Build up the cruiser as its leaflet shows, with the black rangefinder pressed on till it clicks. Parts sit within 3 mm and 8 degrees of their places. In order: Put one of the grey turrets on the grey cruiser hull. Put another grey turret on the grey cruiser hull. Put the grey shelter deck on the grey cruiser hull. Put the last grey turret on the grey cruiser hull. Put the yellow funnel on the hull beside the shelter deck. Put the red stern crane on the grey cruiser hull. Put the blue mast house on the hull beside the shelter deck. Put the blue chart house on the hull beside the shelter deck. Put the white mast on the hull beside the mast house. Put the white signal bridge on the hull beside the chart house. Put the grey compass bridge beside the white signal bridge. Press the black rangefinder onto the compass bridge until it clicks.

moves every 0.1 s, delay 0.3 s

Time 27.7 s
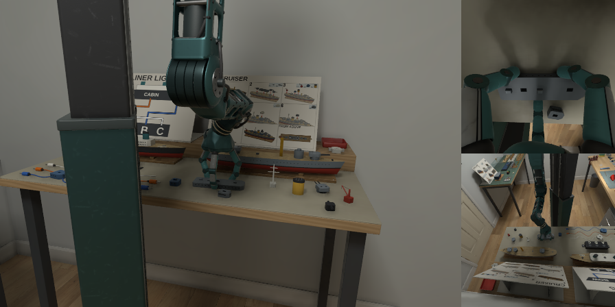C515 R493579463500600500576501435067t500460652i536521652m463522652e485506390

R500499500t500519494i477487491m528484489
R500488500503500499500m527485491
R502477502508500499500
R509470509516500499500t500511496
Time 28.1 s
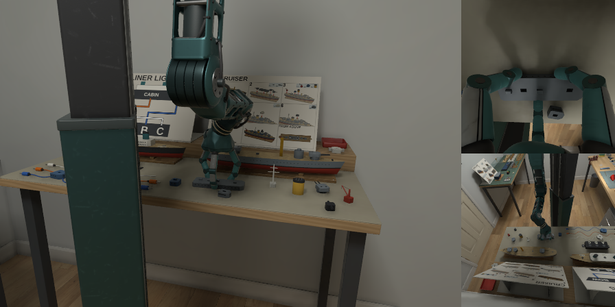C515 R493579463500600500576500435060t500464651i530517651m462522652e485506390

R515468517522501498500
R520471521522501496500t500510497i485491494
R521476523520501495500
R521480524518502495500
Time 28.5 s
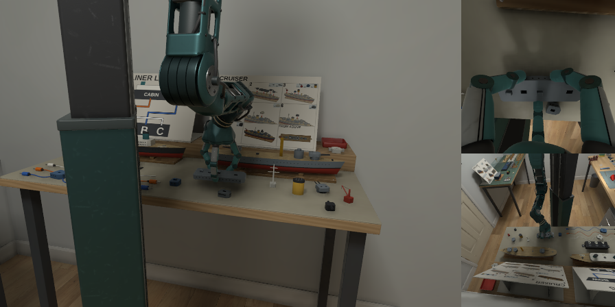C515 R495569466501598517576510436055t500469650i526515650m461523653e481504384

R521483523515502495500
R521484521512502494500
R521485520509501495500
R522484521503501497500
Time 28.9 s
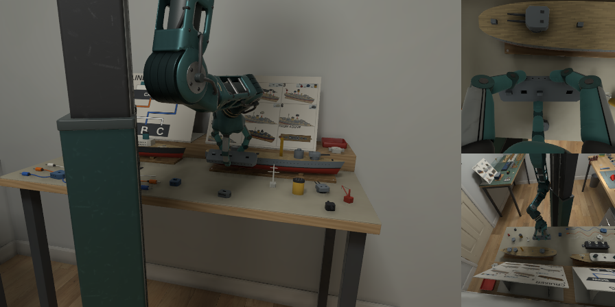C515 R504558477508589545576524439055t500469650i526515650m461523653e478504385

R524484522495502499500
R526484524485502502500
R529483525477501505500
R532484524472501508500
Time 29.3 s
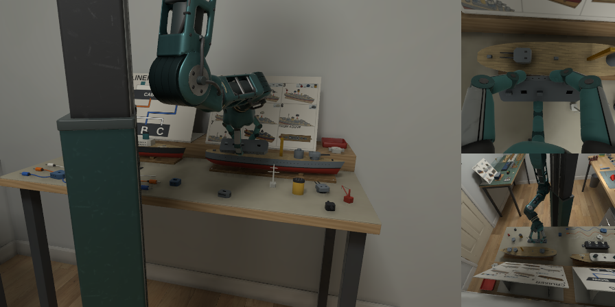C515 R514551486514584552576524440055t500469650i526515650m461523653e482506393

R532487520471502509500
R525495514477501508500
R516503507485500506500
R507504502493500503500
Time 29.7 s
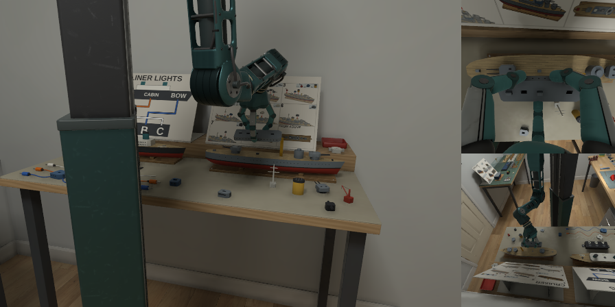C515 R527545495507598520574509433055t500469650i526515650m461523653e502504422

hold
R500500499500500500500
hold
hold
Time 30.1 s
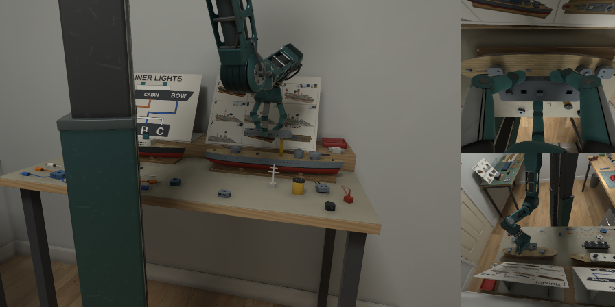C515 R532546498500600500573501432055t500469650i526515650m461523653e509501432

hold
hold
R499500500499500500500
R500502502497500501500
